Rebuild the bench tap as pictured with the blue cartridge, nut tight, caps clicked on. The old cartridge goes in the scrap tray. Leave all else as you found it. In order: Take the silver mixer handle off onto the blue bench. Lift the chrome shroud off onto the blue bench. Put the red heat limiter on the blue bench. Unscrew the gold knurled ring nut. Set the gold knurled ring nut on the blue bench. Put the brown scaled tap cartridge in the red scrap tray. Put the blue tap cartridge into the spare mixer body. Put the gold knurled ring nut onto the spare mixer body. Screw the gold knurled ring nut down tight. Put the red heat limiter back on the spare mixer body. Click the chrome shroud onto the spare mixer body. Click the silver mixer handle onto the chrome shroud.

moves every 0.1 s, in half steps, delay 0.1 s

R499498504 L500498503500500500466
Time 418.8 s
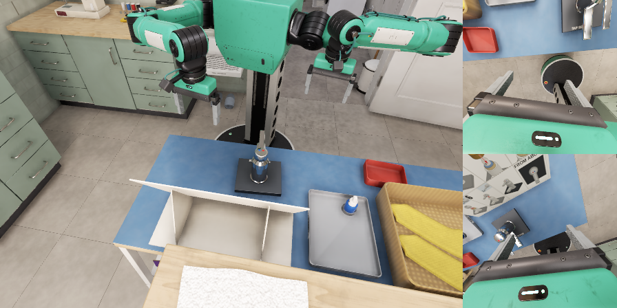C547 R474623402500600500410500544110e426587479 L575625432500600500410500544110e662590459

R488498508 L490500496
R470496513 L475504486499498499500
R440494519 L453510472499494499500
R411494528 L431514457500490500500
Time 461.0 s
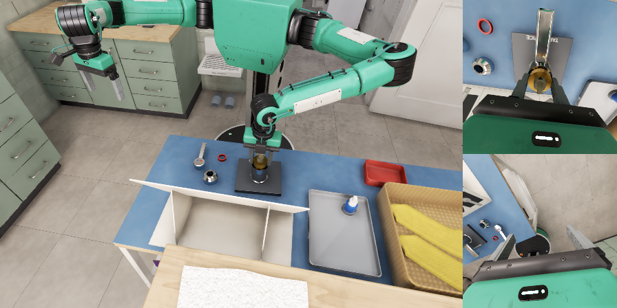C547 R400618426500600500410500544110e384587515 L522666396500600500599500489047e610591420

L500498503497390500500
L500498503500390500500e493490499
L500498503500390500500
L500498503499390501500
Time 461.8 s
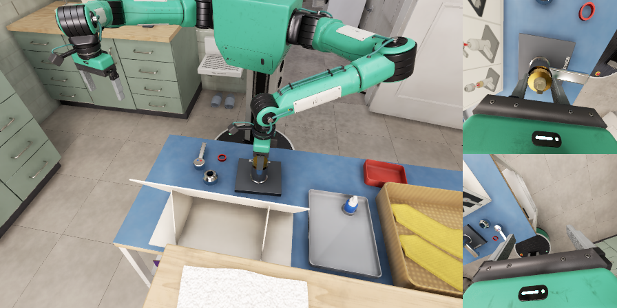C547 R400618426500600500410500544110e384587515 L522666396500600501505499600047e609588420

L499498501497390500500
L499498501497392500500e494488500
L499498501497392500500
L500498500497390500500e490490499
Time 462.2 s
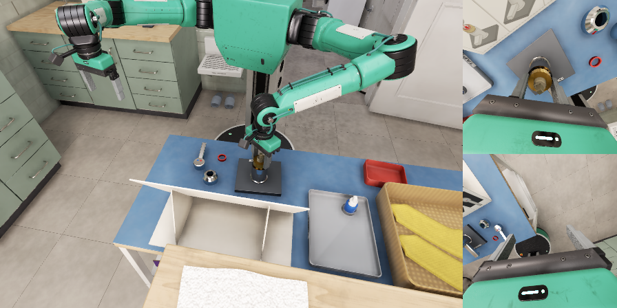C547 R400618426500600500410500544110e384587515 L522666397500600501431499572047e609586420

L500498500496390499500
L500498500496390499500e490488499
L500496500497392497500
L500494500499390499500e487488499
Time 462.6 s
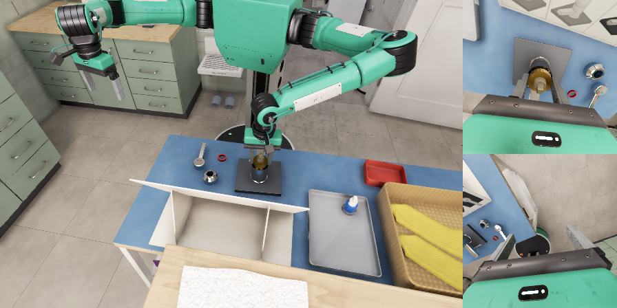C547 R400618426500600500410500544110e384586515 L522666397499600501400499500047e608584421

L500494500499390499500
L501492501499390499500e489484501
L501492501499390499500e489482501
L501490501499392499500e489484501
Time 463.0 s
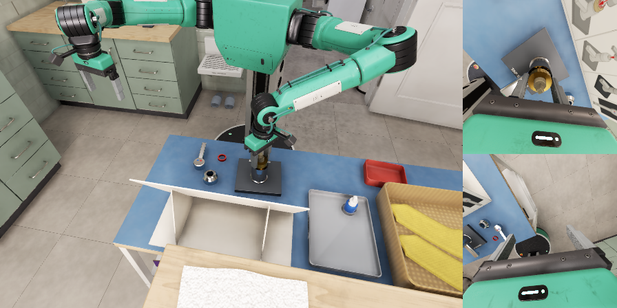C547 R400618426500600500410500544110e384587515 L522666397499600501432500427047e607581421

L501490501499406499500e489488501
L501490501499426499500e487490499
L501490501499456499500
hold
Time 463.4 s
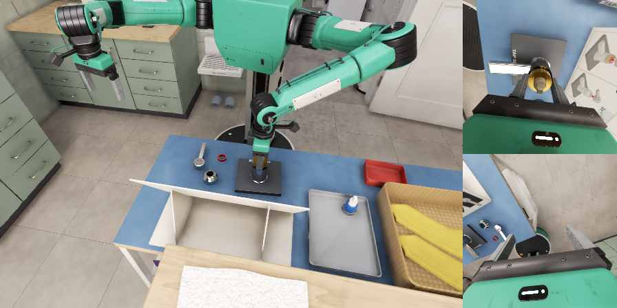C547 R400618426500600500410500544110e384587515 L522666396500600500487500401047e606579421

hold
hold
L501490501499500499515
hold
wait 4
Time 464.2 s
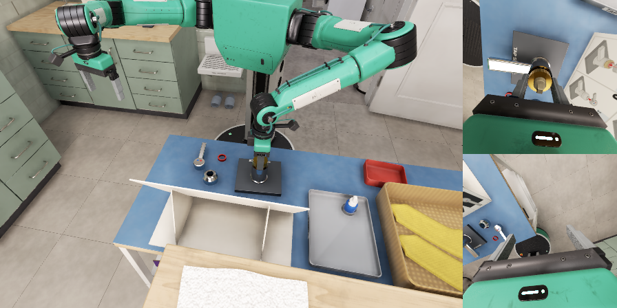C547 R400618426500600500410500544110e384586515 L522666396500600500491500400047e606578421

L501494501500502500500
hold
L501502501500508500500
L500500503500522500500
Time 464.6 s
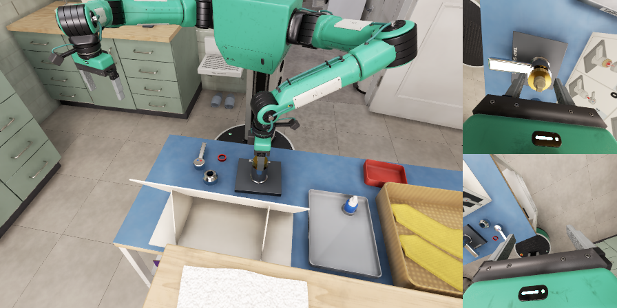C547 R400618426500600500410500544110e384587515 L522664396500600500490500400062e606578421

L502498504500550500500
L502498504500582500500e500510497
L500498503501602499500
L499498501501608499500
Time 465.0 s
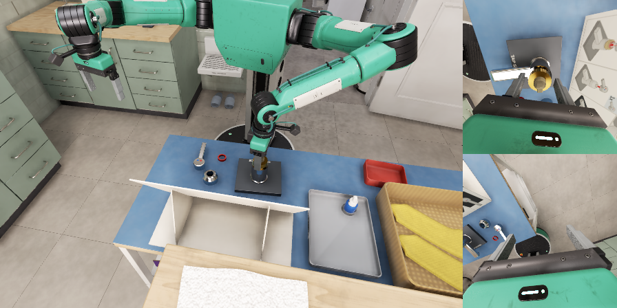C547 R400618426500600500410500544110e384587515 L522665396500600500455500411062e607579421

L500500500500610500500e498514496
L501500501500610500500
L502498504500610500500
L500500503501610499500e498514496
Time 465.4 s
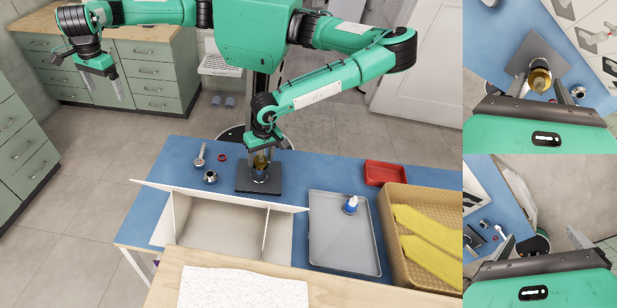C547 R400618426500600500410500544110e384587515 L522665396500600500404500470062e608582421

L500498500501610499500
L500498503500610500500e497510497
L500500503500608500500
L501498501500610500500e497510497
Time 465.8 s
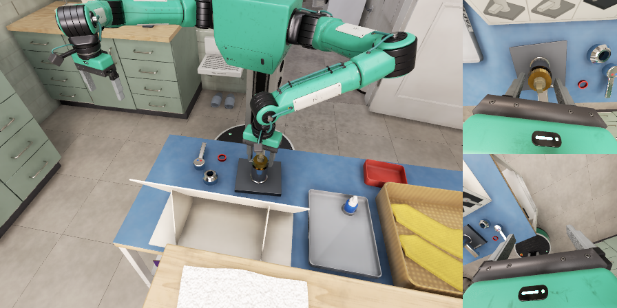C547 R400618426500600500410500544110e384587515 L522665396500600500413500549062e609585420

L501498501501610499500
L500498503500608500500
L500500503500610500500e496510496
L501500501500610500500
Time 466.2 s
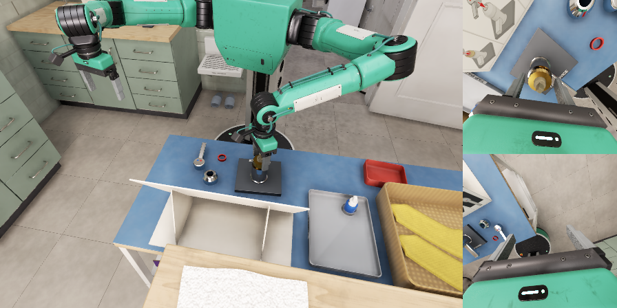C547 R400618426500600500410500544110e384587515 L522665396500600500476500597062e610587420

L499498501500610500500
L500498503501610499500e493510496
L500498503500608497500
L500498503500608500500e494506498
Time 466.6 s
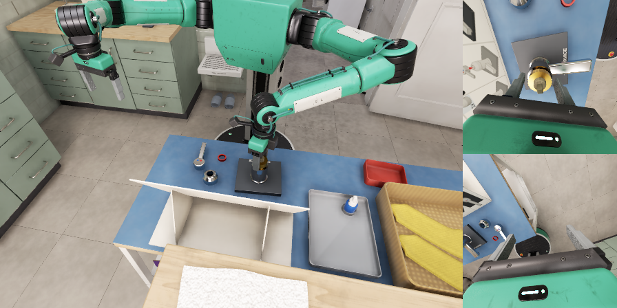C547 R400618426500600500410500544110e384587515 L522665396500600501554500584062e610589420

L501500501500610500500
L501498501500610500500e497510497
L500498503500610500500
L500498503500610500500e499504499
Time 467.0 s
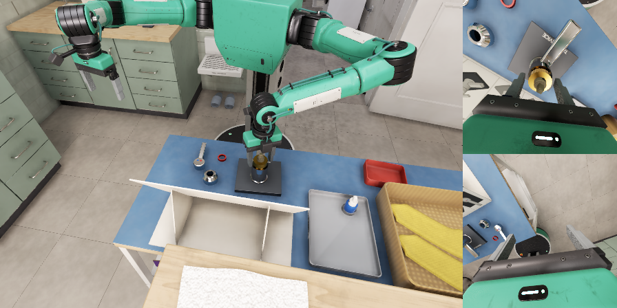C547 R400618426500600500410500544110e384587515 L522665396500600500598500519062e610590420

L501500501500608500500
L500498500500610500500
L501500501501600499500e494506498
L500498503501586499500
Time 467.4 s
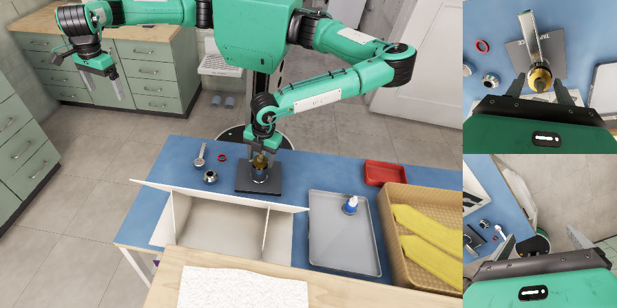C547 R400618426500600500410500544110e384587515 L522665396500600500581500441062e611592420

L500498503500560500500
L500498503500528500500
hold
hold
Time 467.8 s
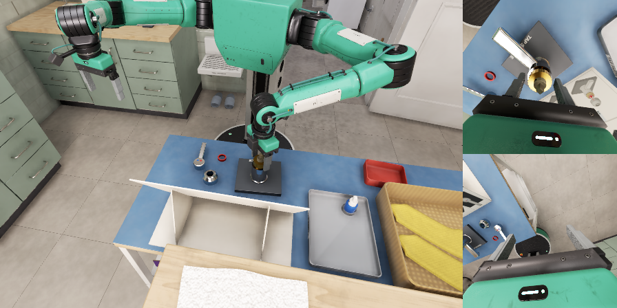C547 R400618426500600500410500544110e384587515 L522666396500600500547500412062e611593420

hold
L501498501500500500471
hold
hold
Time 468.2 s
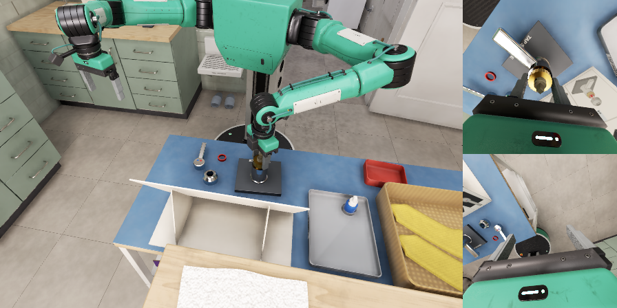C547 R400618426500600500410500544110e384587515 L522665396500600500547500412048e610593420

hold
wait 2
L500498503500484500500
L500498503499462501500
L500498503499432501500e496496499
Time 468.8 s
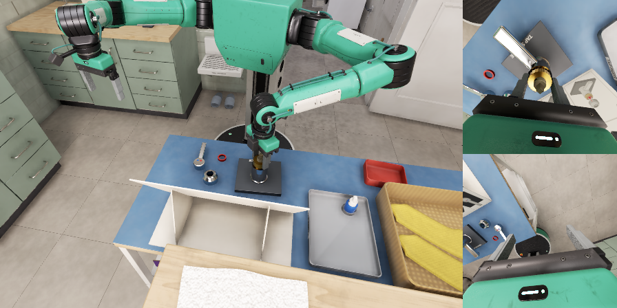C547 R400618426500600500410500544110e384587515 L522665396500600500554500416048e610593420

L500498503499406501500
L500498503500394500500e493490499
L500498503500392500500
L500498503499390501500
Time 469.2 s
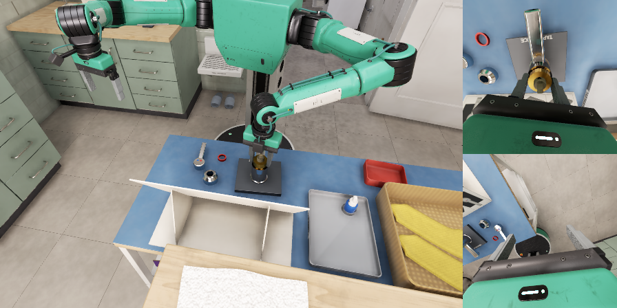C547 R400618426500600500410500544110e384587515 L522665396500600500595500469048e610591420

L500498503499390501500e491498498
L500498503499390501500
L500498503499390501500e493492499
L500498503499390501500
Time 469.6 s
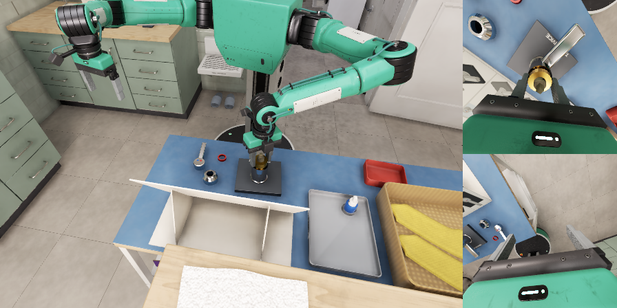C547 R400618426500600500410500544110e384587515 L522665396500600500588500548048e610590420

L500498503499390501500e493492499
L499498501499390501500
L499498501499392501500e493492499
L499498501497392500500
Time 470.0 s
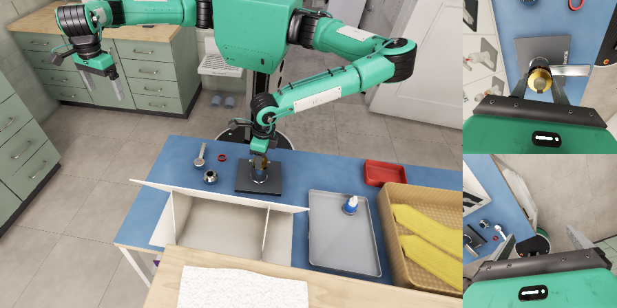C547 R400618426500600500410500544110e384586515 L522665396500600501525499597048e609588420

L499498501497390500500
L499498501496390502500e494492500
L499498501496390502500
L499498501497390500500e490490499
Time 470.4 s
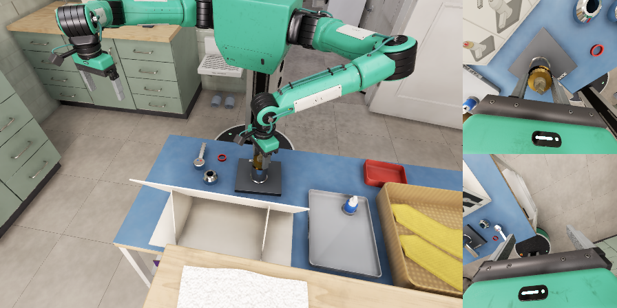C547 R400618426500600500410500544110e384587515 L522665396500600501447499585048e609587420

L500498500499390499500
L500498500499390499500e490488499
L500496500497392500500
L500496500497392500500e490488499
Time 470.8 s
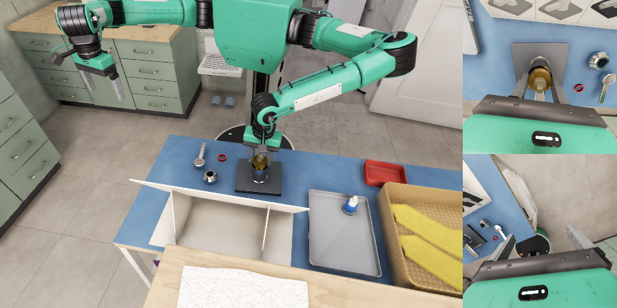C547 R400618426500600500410500544110e384587515 L522665397499600501402499519048e609584421

L500494500499390499500
L500494500499390499500e489484501
L500492500499390499500
L501490501499390499500
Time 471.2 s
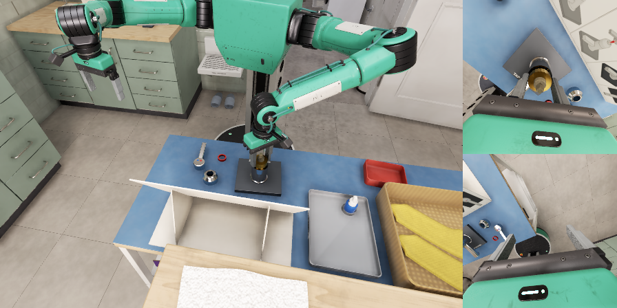C547 R400618426500600500410500544110e384587515 L522665397500600500418500442048e608582421

L501490501497394500500e492486501
L501490501499406501500e486482501
L501490501499424501500
L501490501497456500500
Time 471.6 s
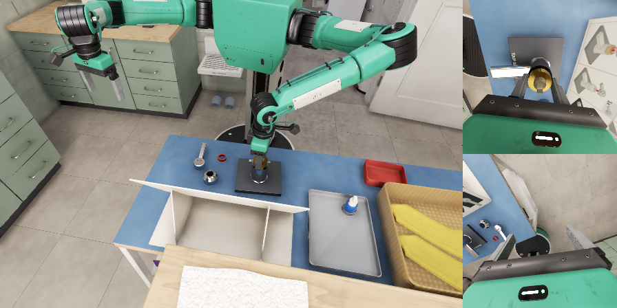C547 R400618426500600500410500544110e384586515 L522665396500600501478501402048e607579421

hold
hold
L501490501500500500500
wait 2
L501490501500500500515
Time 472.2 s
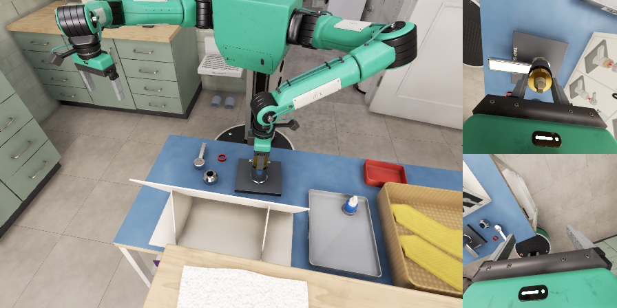C547 R400618426500600500410500544110e384587515 L522665396500600500490500400048e606578421

hold
hold
hold
L501502501500502500500
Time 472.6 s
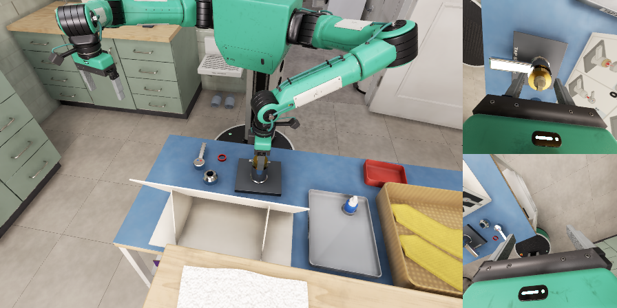C547 R400618426500600500410500544110e384586515 L522664396500600500490500400063e607578422

L501500501500516500500
L500498503500536500500
L500498503500566500500
L500500503500594500500e496510496
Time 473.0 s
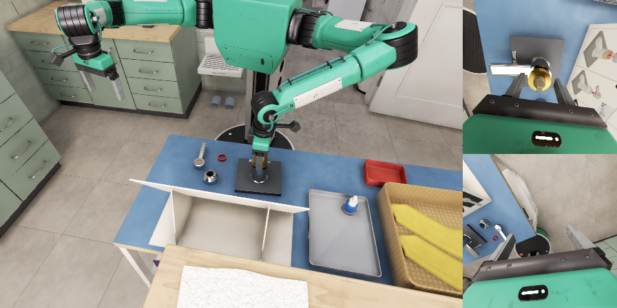C547 R400618426500600500410500544110e384587515 L522664396500600500472500404063e607579421

L500500503501608499500
L500500503500610497500
L501500501500610500500e501518496
L500498503500610500500
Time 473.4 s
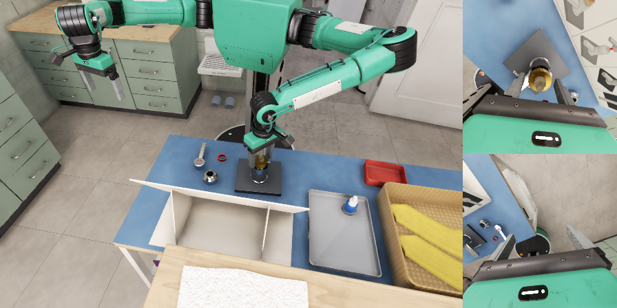C547 R400618426500600500410500544110e384587515 L522664396500600500412500452063e608581421

L500498503500612500500e496512496
L500498503501610499500
L500498500501610499500
L501500501500610500500e500512497
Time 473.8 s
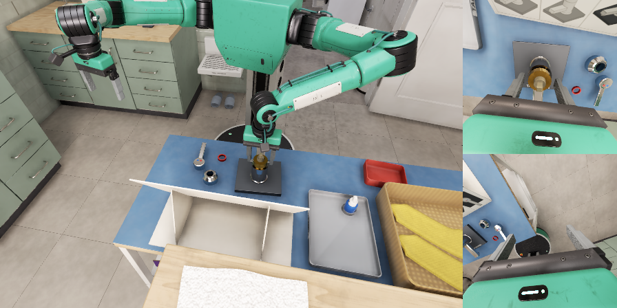C547 R400618426500600500410500544110e384587515 L522664397500600500405500532063e608584421

L501500501500610500500
L500498503500610500500e497508497
L500498503501610499500
L500498503501612499500
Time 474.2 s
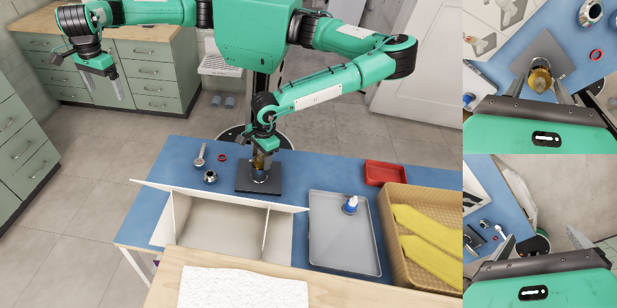C547 R400618426500600500410500544110e384587515 L522665396500600500458500591063e609586420

L501500501500612500500e497510497
L500500500500610500500
L500498503500610500500
L500498503500610500500e497508497
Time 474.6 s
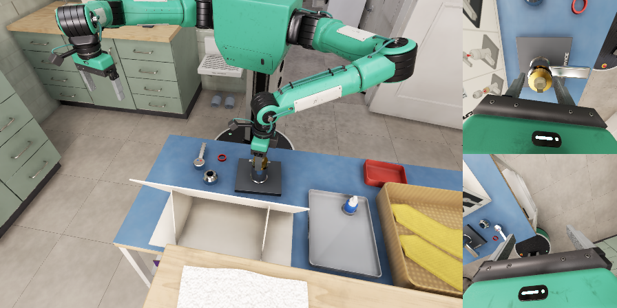C547 R400618426500600500410500544110e384587515 L522665396500600500539500592063e610588420

L500500503500610500500
L500498503500610500500
L501500501501610499500e493510496
L501498501499612499500
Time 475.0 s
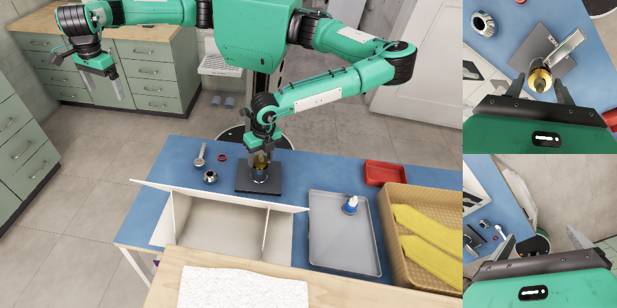C547 R400618426500600500410500544110e384587515 L522665397500600501594500535063e610590420

L499498501500610500500e494504498
L500498503500606500500
L500498503500594500500
L501500501500576500500e499506499
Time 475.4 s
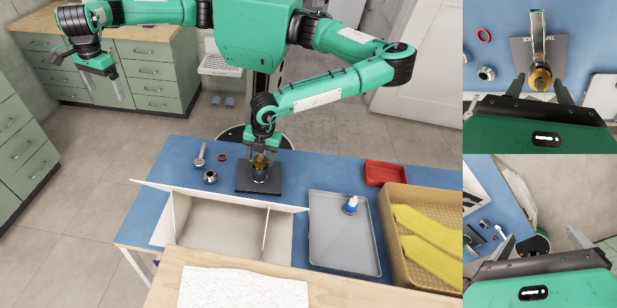C547 R400618426500600500410500544110e384586515 L522665396500600500590500457063e610591420

L501498501500544500500
hold
L500498503500502500500
hold
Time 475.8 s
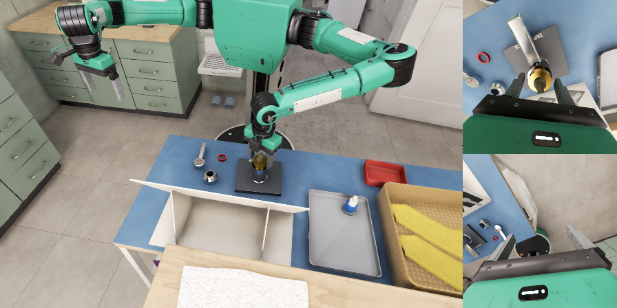C547 R400618426500600500410500544110e384587515 L522665396500600500575500434063e611592420

hold
L500498503500500500471
hold
hold
hold
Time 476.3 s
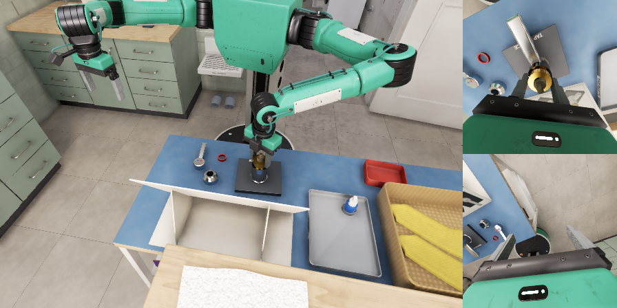C547 R400618426500600500410500544110e384587515 L522665396500600500575500434047e611592420

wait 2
L499498501500484500500
L499498501500464500500
L499498501499432501500e496496499
L500498503499404501500
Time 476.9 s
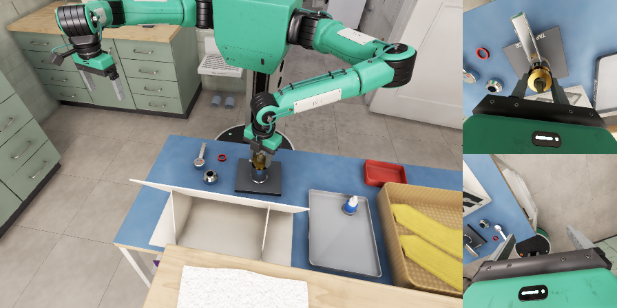C547 R400618426500600500410500544110e384587515 L522665396500600500583500444047e610592420

L500498503499392501500e493494499
L500498503500390500500
L499498501500390500500e491494498
L499498501499388501500
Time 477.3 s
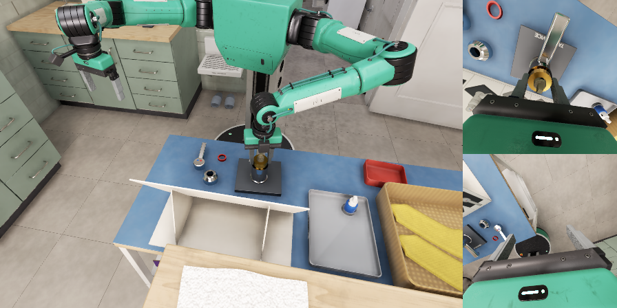C547 R400618426500600500410500544110e384587515 L522665396500600500599500515047e610590420

L499498501499388501500e493492499
L499498501499390501500
L499498501499390501500
L499498501499388501500e493494499
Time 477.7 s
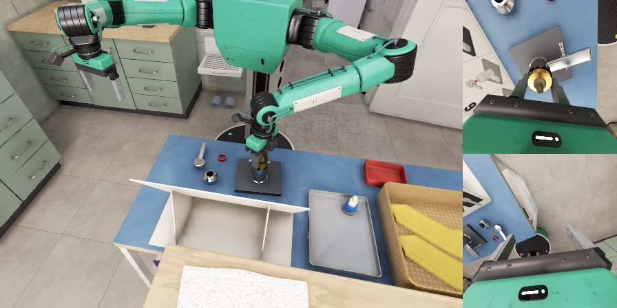C547 R400618426500600500410500544110e384587515 L522665396500600500556500583047e610589420

L499498501499388501500
L500498503497390500500e494488500
L500498503497390500500
L500498503497390500500
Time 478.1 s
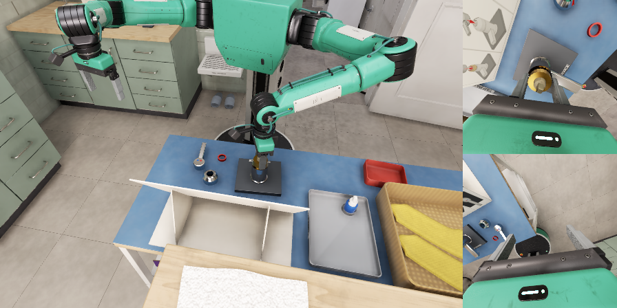C547 R400618426500600500410500544110e384587515 L522665396500600501477499597047e609587420

L500496503497390500500e493492499
L500496503497388500500
L500496503499390501500e492488501
L500496503499390501500
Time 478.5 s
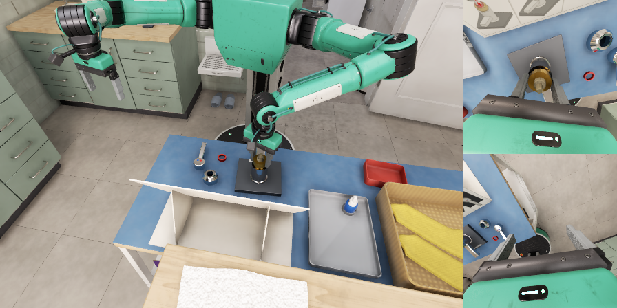C547 R400618426500600500410500544110e384586515 L522665396500600500413500550047e609585420

L500496503497388500500e490488499
L500494503499388501500
L500494503499390501500e487488499
L500492503499390501500
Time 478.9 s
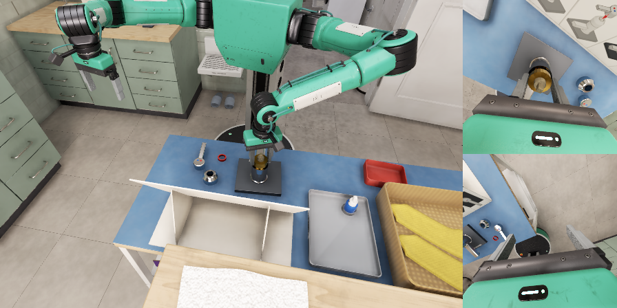C547 R400618426500600500410500544110e384586515 L522665396500600500405500470047e608583421

L501492501499388501500e493486502
L501494501500392500500e489486501
L500494500500406500500
L499498501500424500500
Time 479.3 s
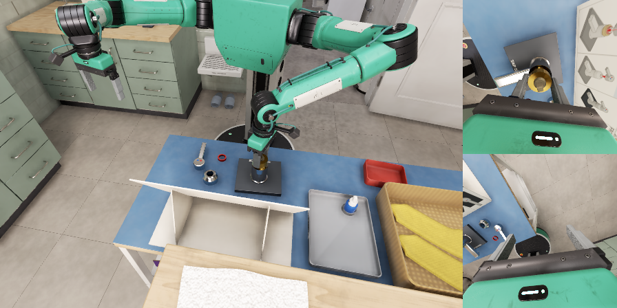C547 R400618426500600500410500544110e384587515 L522664396500600500456500410047e607579421

L500498503499456501500
hold
L501496501500498500500
hold
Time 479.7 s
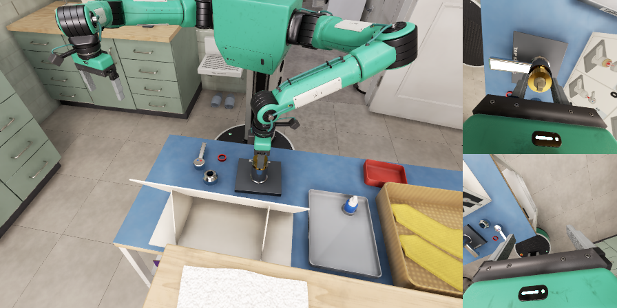C547 R400618426500600500410500544110e384587515 L522664397500600500490500400047e607579422

hold
L500480503
L500460503
L501434501e502470510
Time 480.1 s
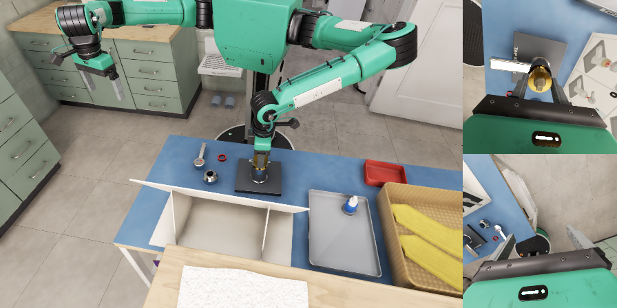C547 R400618426500600500410500544110e384587515 L522663396500600501490501400047e607578422

L506420502499502499500
L524428506499504499500
L550456510500504500500
L577488512501504501500
